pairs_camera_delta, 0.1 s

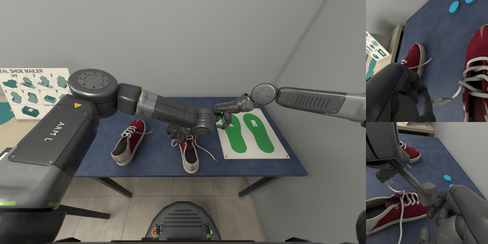R 140 19 542, -20 80 56, -77 -48 42, 6, tips 18 32 107, 18 62 108, 7 43 74, -10 40 66, -21 39 59. L -40 88 571, -24 78 58, 66 57 -49, 0, tips 18 -38 106, 20 -51 108, 7 -44 68, -10 -42 61, -21 -41 55. Base. Head 0 46. Camera 603, 0 -66 -75

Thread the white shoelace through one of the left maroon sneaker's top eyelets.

R: position x=-4 y=-2 z=+6 rotation rx=+0.0 ry=-1.7 rz=-2.2 grip=+1 thumb thumb_x=+0 thumb_y=+0 thumb_z=+0 index index_x=+0 index_y=+0 index_z=+0 middle middle_x=+0 middle_y=+0 middle_z=+0 ring ring_x=+0 ring_y=+0 ring_z=+0 little little_x=+0 little_y=+0 little_z=+0 | L: position x=+0 y=+0 z=+0 rotation rx=+0.0 ry=+0.0 rz=+0.0 thumb thumb_x=+0 thumb_y=-3 thumb_z=-1 index index_x=+0 index_y=+4 index_z=-3 middle middle_x=+0 middle_y=+0 middle_z=+0 little little_x=+1 little_y=+0 little_z=+0 | base forward=+0 left=+0 turn_left=+0.0
